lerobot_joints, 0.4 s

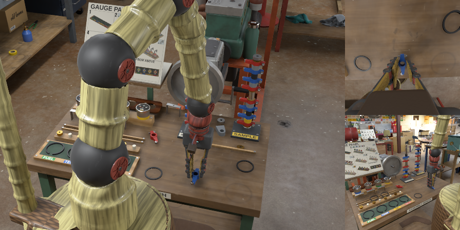R joints 14 12 45 106 1 16 -23, 441 -98 826, 1 0 -100, 15 -99 0, 25. Torso joints 251. Camera -550 -412 1806, 75 31 -59, 39 -92 2
{"j1.pos": 13.7, "j2.pos": 11.8, "j3.pos": 45.1, "j4.pos": 106.2, "j5.pos": 1.0, "j6.pos": 16.1, "j7.pos": -23.1, "grip.pos": 19, "t1.pos": 251.4}

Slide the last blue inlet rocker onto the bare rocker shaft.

{"j1.pos": 8.5, "j2.pos": 8.6, "j3.pos": 37.8, "j4.pos": 103.7, "j5.pos": 0.2, "j6.pos": 29.7, "j7.pos": -3.1, "grip.pos": 11, "t1.pos": 251.5}
